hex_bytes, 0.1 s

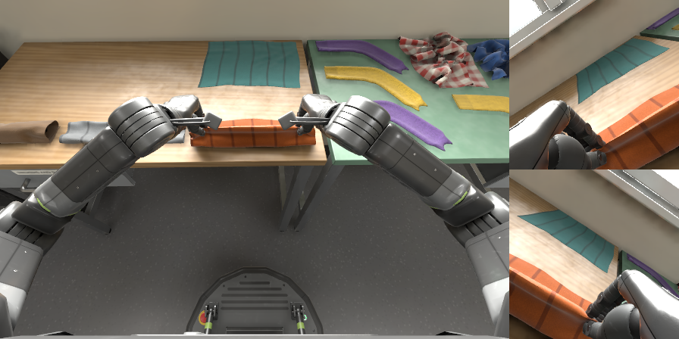R 114 433 374, -14 97 20, -1 -20 98, 0, tips 14 38 125, 21 51 126, 4 52 126, -13 47 122, -28 49 110. L -132 433 371, 13 97 20, 1 20 -98, 0, tips 15 -38 126, 23 -50 125, 5 -49 125, -13 -47 121, -28 -49 109. Base. Head 0 52. Camera 1271, 0 86 50, 100 0 0

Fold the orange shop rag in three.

7FB84F8208C380281BFFF8008008008008008008008008008008008008008008007F97B581C73D7FD7E7FFF800800800800800800800800800800800800800800800800800800800800
